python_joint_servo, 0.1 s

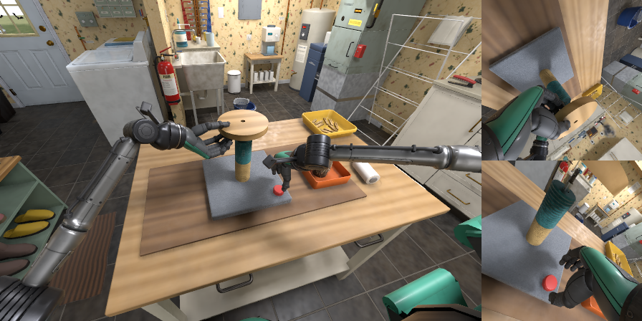R joints 85 79 -103 125 41 -57 70, 440 -286 105, 0 0 -100, 99 -12 0, 59, tips 15 10 125, 21 84 125, 4 84 125, -13 85 122, -28 87 109. L joints 45 12 -40 91 66 -62 141, 534 -136 268, 19 -97 13, -18 10 98, 13, tips 15 -32 125, 21 -61 125, 4 -59 125, -13 -56 122, -28 -57 109. Torso joints 349. Base. Head -19 40. Camera 96 -28 553, 70 -25 -67, -32 -95 1
right.servo_j([1.476, 1.379, -1.795, 2.181, 0.718, -0.990, 1.221])
right.gripper.move(0.059)
right.move_thumb(0.015, 0.010, 0.125)
right.move_index(0.021, 0.084, 0.125)
right.move_middle(0.004, 0.084, 0.125)
right.move_ring(-0.013, 0.085, 0.122)
right.move_little(-0.028, 0.087, 0.109)
left.servo_j([0.792, 0.205, -0.694, 1.593, 1.150, -1.078, 2.468])
left.gripper.move(0.013)
left.move_thumb(0.015, -0.032, 0.125)
left.move_index(0.021, -0.061, 0.125)
left.move_middle(0.004, -0.059, 0.125)
left.move_ring(-0.013, -0.056, 0.122)
left.move_little(-0.028, -0.057, 0.109)
torso.move(0.349)
base.move(0.000, 0.000, 0.000)
head.move(-0.329, 0.698)

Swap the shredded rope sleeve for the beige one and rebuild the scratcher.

right.servo_j([1.476, 1.379, -1.794, 2.183, 0.717, -0.992, 1.223])
right.gripper.move(0.060)
right.move_thumb(0.015, 0.009, 0.125)
right.move_index(0.021, 0.084, 0.126)
left.servo_j([0.794, 0.196, -0.698, 1.582, 1.143, -1.071, 2.470])
left.gripper.move(0.001)
left.move_thumb(0.015, -0.053, 0.117)
left.move_index(0.020, -0.053, 0.122)
left.move_middle(0.004, -0.051, 0.122)
left.move_ring(-0.013, -0.054, 0.121)
head.move(-0.328, 0.698)
